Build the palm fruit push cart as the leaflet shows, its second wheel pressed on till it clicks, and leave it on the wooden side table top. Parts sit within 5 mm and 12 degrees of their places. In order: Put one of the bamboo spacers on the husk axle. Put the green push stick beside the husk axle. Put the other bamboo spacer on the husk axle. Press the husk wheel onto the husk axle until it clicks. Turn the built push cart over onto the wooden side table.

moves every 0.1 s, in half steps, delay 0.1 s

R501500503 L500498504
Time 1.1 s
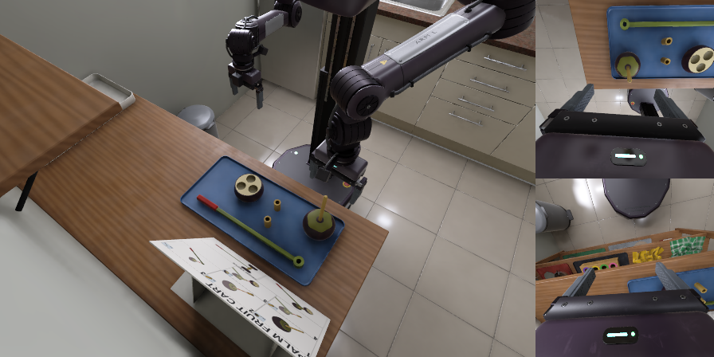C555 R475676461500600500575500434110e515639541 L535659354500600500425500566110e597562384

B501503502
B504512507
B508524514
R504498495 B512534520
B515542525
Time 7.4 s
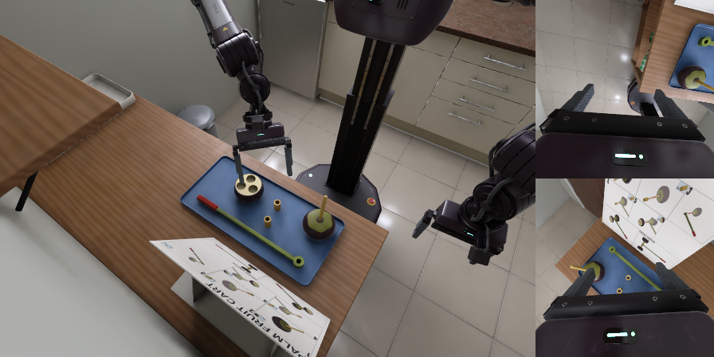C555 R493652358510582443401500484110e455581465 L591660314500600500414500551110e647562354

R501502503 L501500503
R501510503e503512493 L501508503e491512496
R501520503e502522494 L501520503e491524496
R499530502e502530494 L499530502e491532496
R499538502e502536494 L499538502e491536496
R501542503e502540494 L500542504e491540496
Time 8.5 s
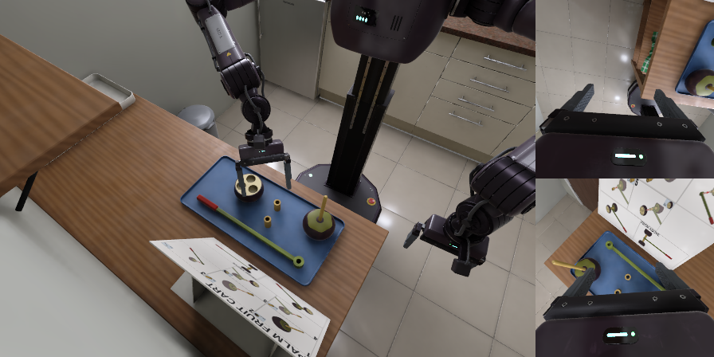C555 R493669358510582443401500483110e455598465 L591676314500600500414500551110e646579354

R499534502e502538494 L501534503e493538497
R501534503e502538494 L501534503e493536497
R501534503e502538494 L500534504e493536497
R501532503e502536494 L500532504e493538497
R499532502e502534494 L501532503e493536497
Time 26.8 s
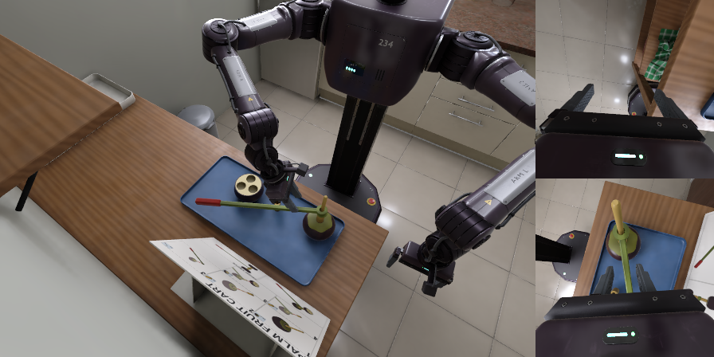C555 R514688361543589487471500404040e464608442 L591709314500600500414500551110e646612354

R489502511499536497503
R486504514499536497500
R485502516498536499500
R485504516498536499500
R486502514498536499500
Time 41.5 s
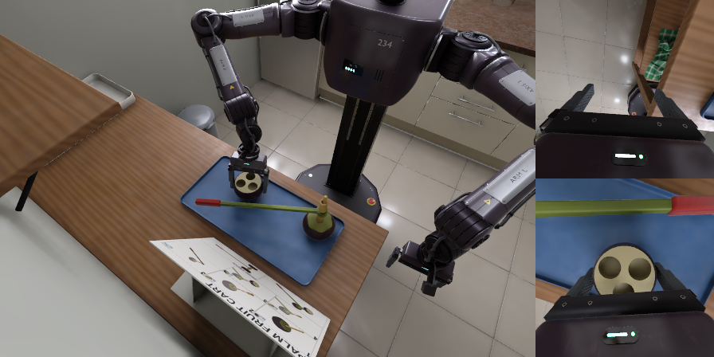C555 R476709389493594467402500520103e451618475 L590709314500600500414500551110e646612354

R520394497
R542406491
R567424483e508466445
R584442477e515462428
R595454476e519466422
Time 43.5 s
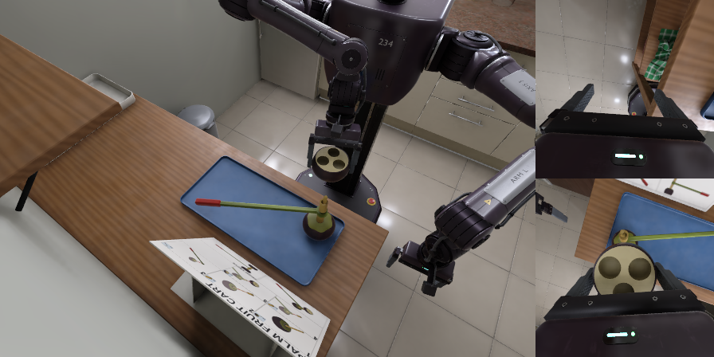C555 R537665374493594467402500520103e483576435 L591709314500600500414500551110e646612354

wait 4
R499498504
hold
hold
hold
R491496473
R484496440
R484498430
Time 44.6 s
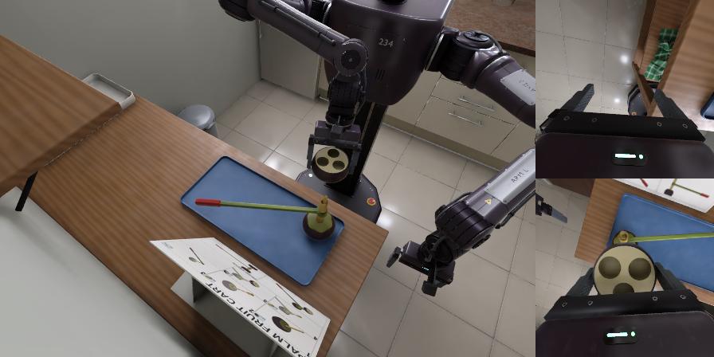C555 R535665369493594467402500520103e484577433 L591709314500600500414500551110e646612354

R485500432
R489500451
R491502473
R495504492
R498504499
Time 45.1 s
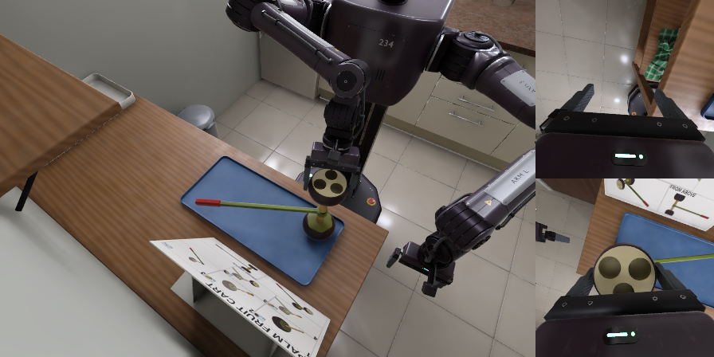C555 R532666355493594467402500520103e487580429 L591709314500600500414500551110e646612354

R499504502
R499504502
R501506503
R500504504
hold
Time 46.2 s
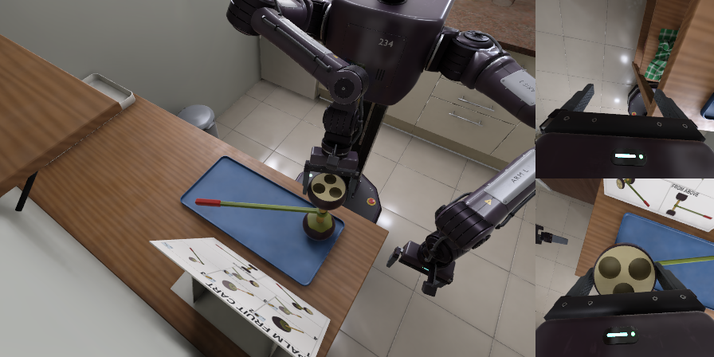C555 R532669355493594467402500520103e487581428 L591709314500600500414500551110e646611354

R499520504e505508493
R499520502
R500518504
R500516504
R499520504
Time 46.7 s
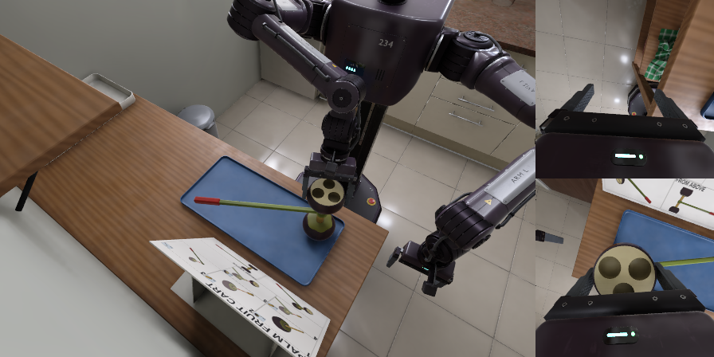C555 R532675355493594466402500520103e487584427 L591709314500600500414500551110e646612354

R499526504
R499528504
hold
hold
hold
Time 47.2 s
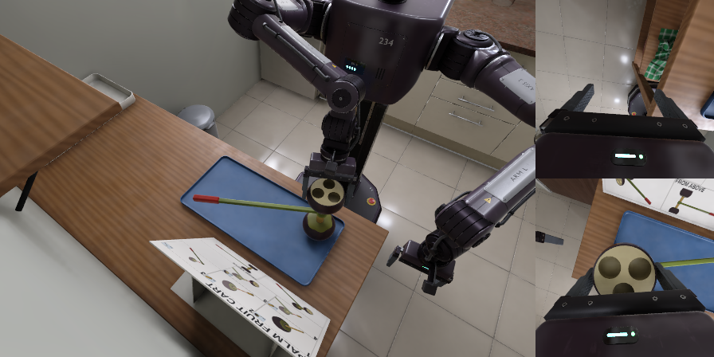C555 R532675355493593465402500520103e487584426 L591709314500600500414500551110e646612354

R499510504
R499494504
R499482504
R500470506
R502462507
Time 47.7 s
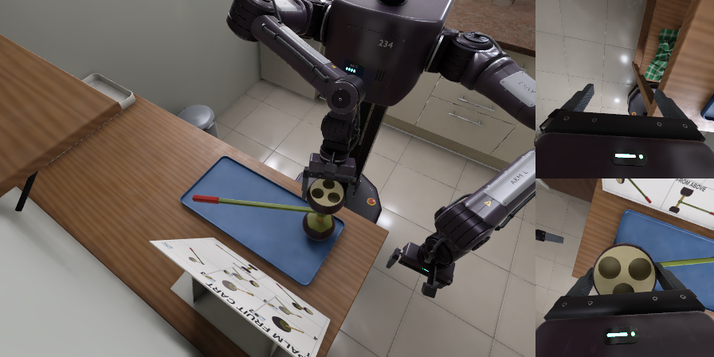C555 R532673354493594467402500520103e487583427 L591709313500600500414500551110e646612354

R502464507
R500474504
hold
hold
hold
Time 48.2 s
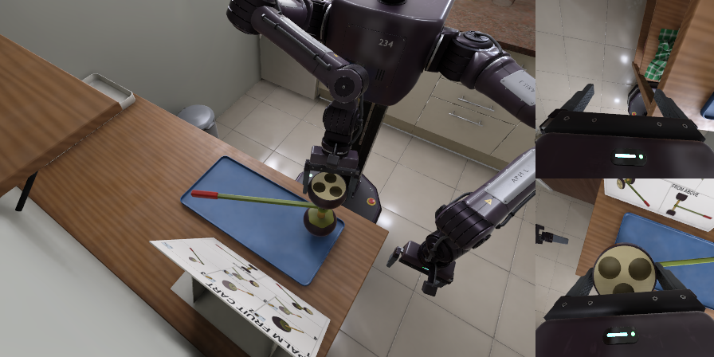C555 R532668355493594467402500520103e487581428 L591709314500600500414500551110e646612354

hold
R495492509
R463476518499502502500
R427460528e456482547
R407466537497504501500e445486560
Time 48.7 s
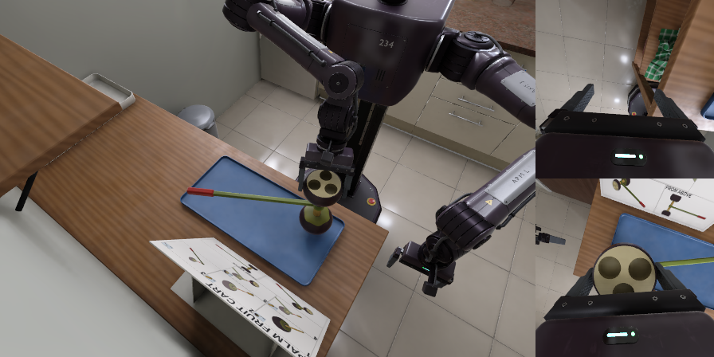C555 R527666356493594467402500521103e485580431 L591709314500600500414500551110e646612354

R401484541498508499500e444498562
R403494540498510499500e449508560
R405496536497510501500e454510559
R405496534497510501500e457512561
R404496538498510499500e461514562
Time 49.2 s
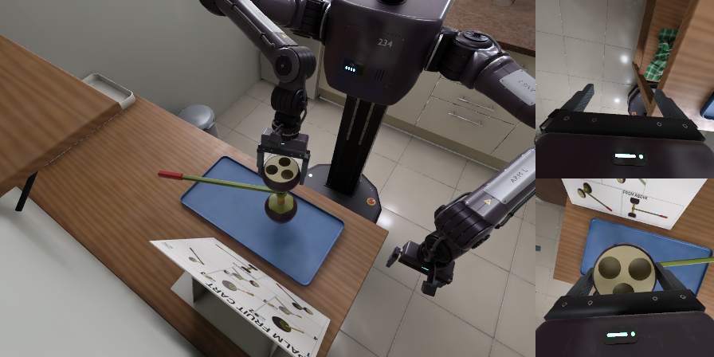C555 R497663367490593465404501529103e466580453 L591709314500600500414500551110e646612354

R403496540498510499500e466518562
R403496540497510501500e473516560
R402496537497510501500e478516558
R405494536498510499500e479520554
R405494536498510499500e482520551
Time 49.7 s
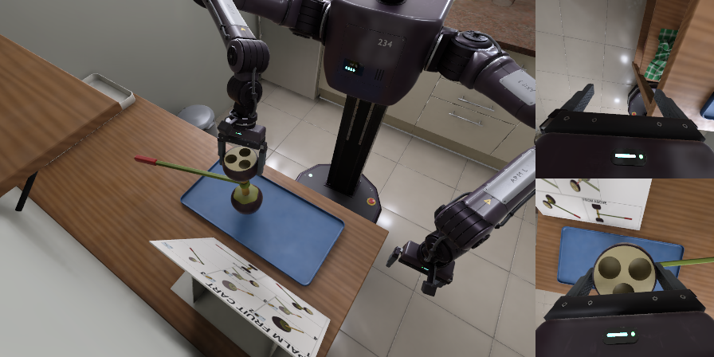C555 R472664376488593465407502537103e459584468 L591709314500600500414500551110e647612354

R404496538497510501500e488518549
R404496538497510501500e490518543
R407494537498510499500e492518538
R405494536498510499500e494516532
R405496536497510501500e494524528
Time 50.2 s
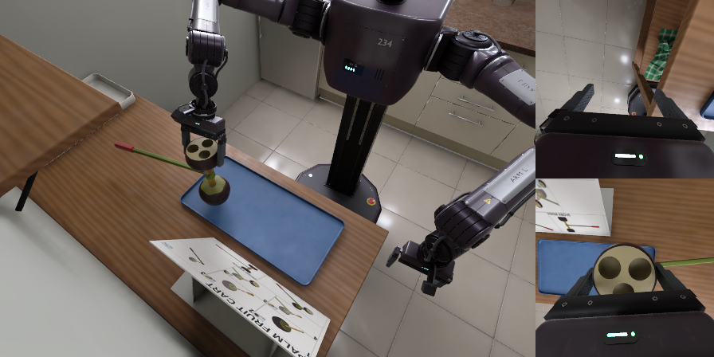C555 R445664385486592465411504545103e455590483 L590709314500600500414500551110e646612354

R407496537497512501500e492530521
R407496537497512501500e495520513
R407496537497510501500e498510510
R409500536496508500500e499508504
R419506531492504499500e497514507
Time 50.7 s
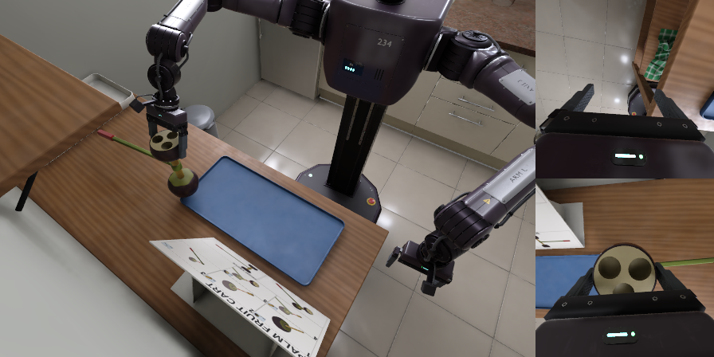C555 R418665395483592464416505554103e454596490 L590709314500600500414500551110e646612354

R430510527487498499500e496524511
R435514524485496501500e496528511
R436516522483496500500
R438518521483494500500
R443516521485494501500
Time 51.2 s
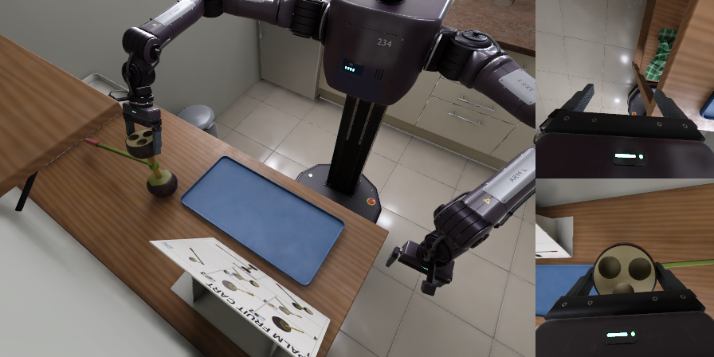C555 R397670401486587452415514550103e453603495 L590709314500600500414500551110e646612354

R467514513489498500500
R495510509
R520500527502496501500
R534494552503490499500
R537496566503488497500
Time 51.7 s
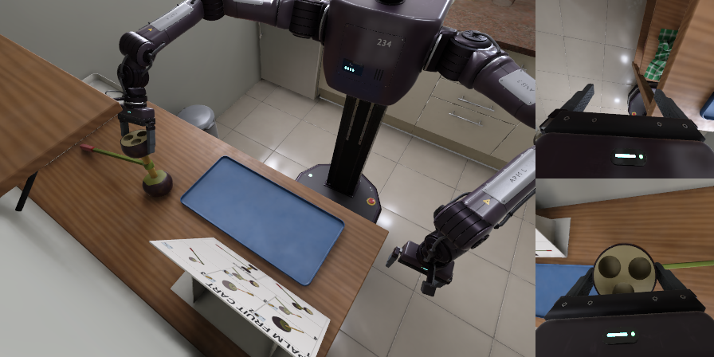C555 R393674407488584448413516546103e453606497 L590709314500600500414500551110e647612354

R534498567503488497500
R531504563505486498500
R531510563505486498500
R531520565508488497500
R528530566508488495500
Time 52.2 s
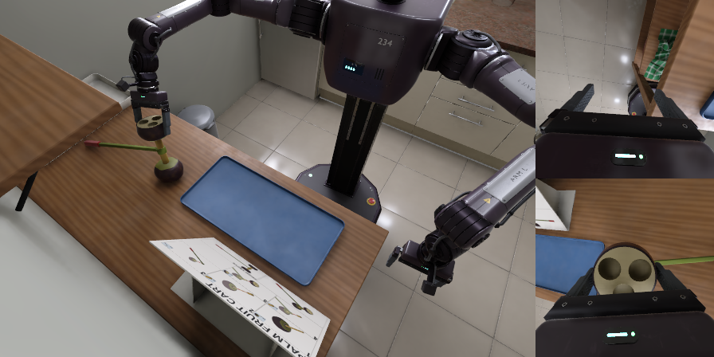C555 R401675426496586449407516534103e458612514 L591709314500600500414500551110e646612354

R524540565508488495500
R524550561510488495500
R522562554510490495500
R520570544510492495500
R515572534510492497500
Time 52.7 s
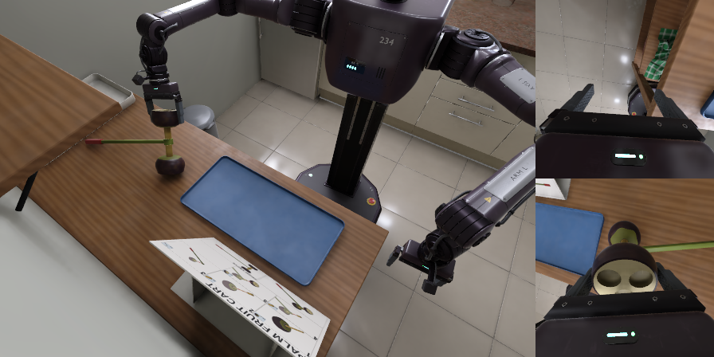C555 R407683441503589454405517526103e461616520 L591709314500600500414500551110e645612354

R514554529506494500500
R520550527506496500500
R519550522504498500500
R516550515504498500500
R514550508505498498500
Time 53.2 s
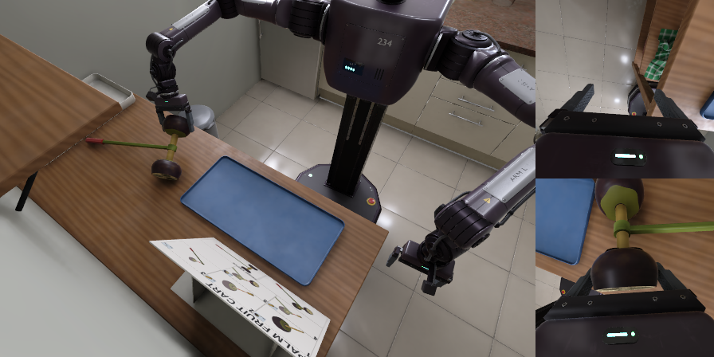C555 R410700447506591459404517523103e462618522 L591709314500600500414500551110e646612354

R512548502507500498500
R510542502506500500500
R508526501
R506514502
hold
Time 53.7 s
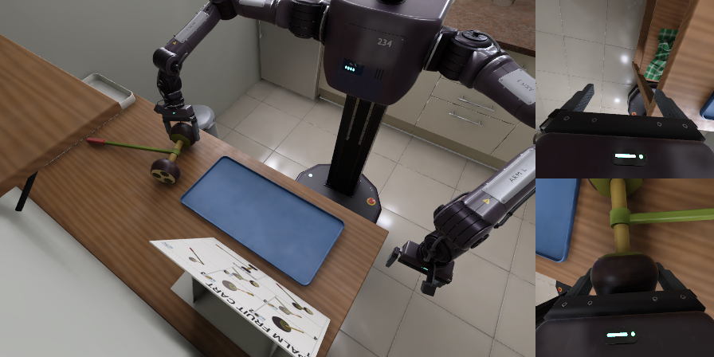C555 R412711448507593463404517523103e461617519 L590709314500600500414500551110e646612354

hold
hold
R502496501500500500500
R503498499501500498510
hold
hold
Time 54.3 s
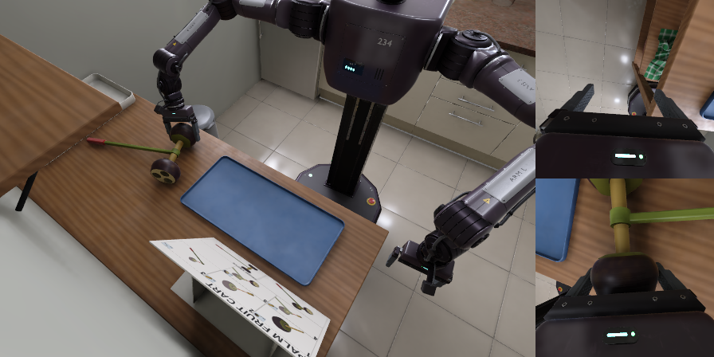C555 R412712448508593463404517523103e460617518 L590709314500600500414500551110e646612354

hold
hold
R503498503
R502494505
R501472513
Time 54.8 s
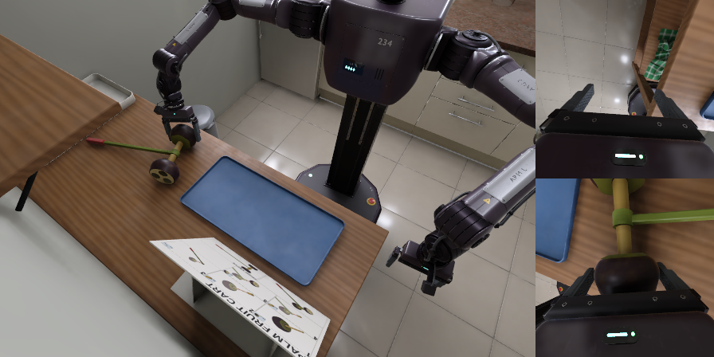C555 R412712448508593463404518523110e460617519 L590709314500600500414500551110e646612354

R498450521
R500438523
R500432522
R499424519
R498418516
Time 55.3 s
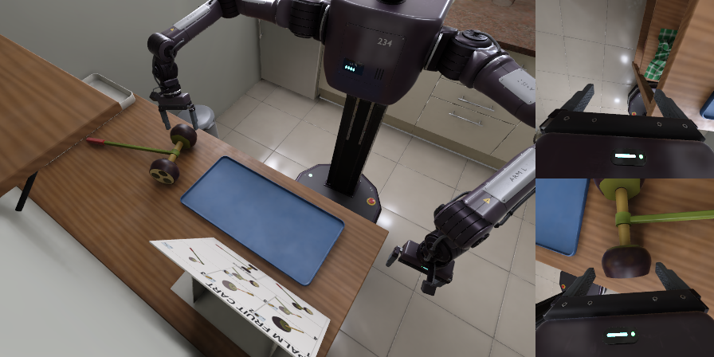C555 R412699453508593463404517523110e463618524 L590709314500600500414500551110e646612354

R499430515
R502446511
R503454510
R502458507e498484499
R500474504e497482497
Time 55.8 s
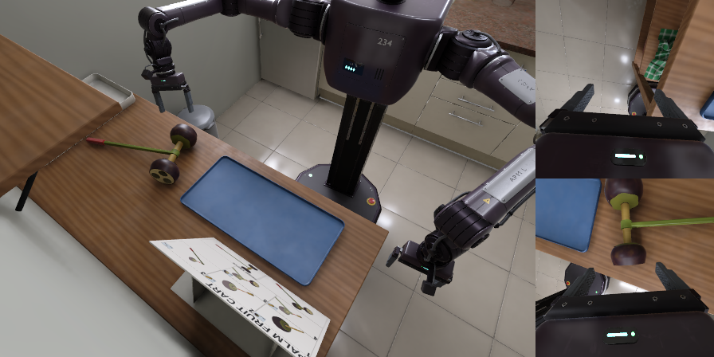C555 R411680456508593463404517523110e465617526 L590709314500600500414500551110e646612354

hold
hold
hold
hold
hold
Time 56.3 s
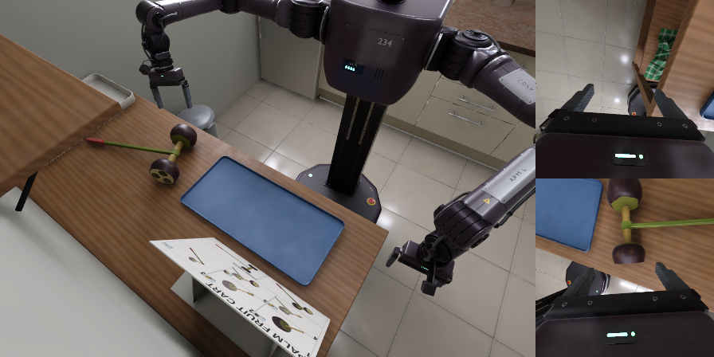C555 R411679457508593463404517523110e464616526 L590709314500600500414500551110e646612354

R504496500
R507496498
hold
hold
hold
hold
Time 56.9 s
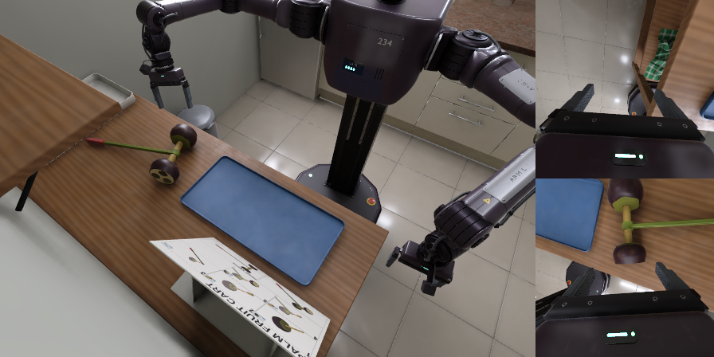C555 R411678456508593463404517523110e465616526 L590709314500600500414500551110e646612354

hold
hold
hold
hold
hold
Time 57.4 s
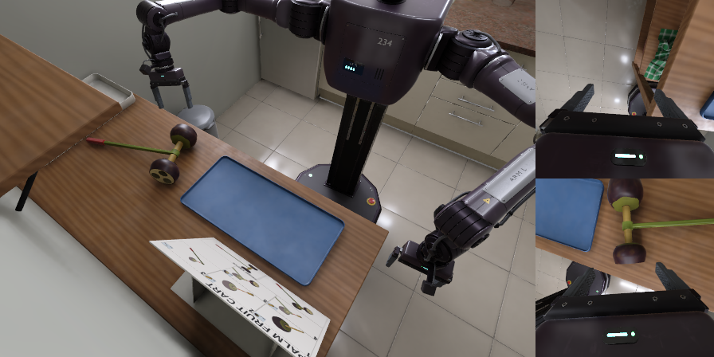C555 R411678457508593463404517523110e465616526 L590709314500600500414500551110e646612354

done
